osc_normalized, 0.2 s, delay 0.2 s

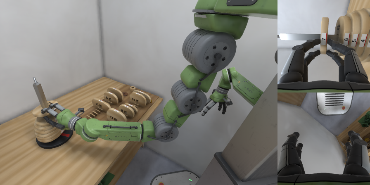R 260 -141 131, 0 0 -100, 0 100 0, 126, tips 18 -74 147, 18 74 147, -18 74 147, -18 -74 147. L 261 778 198, 54 84 -3, -1 -2 -100, 16, tips 18 16 146, 18 -16 146, -18 -16 146, -18 15 146. Base. Camera -273 480 637, 82 -20 -53, -19 -98 8

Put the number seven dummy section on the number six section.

[0.000, 0.000, 0.000, 0.000, 0.000, 0.000, -1.00, 0.000, 0.000, 0.000, 0.000, 0.000, 0.000, 0.000, 0.000, 0.000, 0.000, 0.000, 0.000, 0.000, 0.000, 0.000, 0.000, 0.000, 0.000, 0.68, 0.000, 0.012, 0.001, 0.000, 0.000, 0.000, 0.000, -0.010, 0.001, 0.000, 0.012, 0.000, 0.000, 0.000, 0.000]
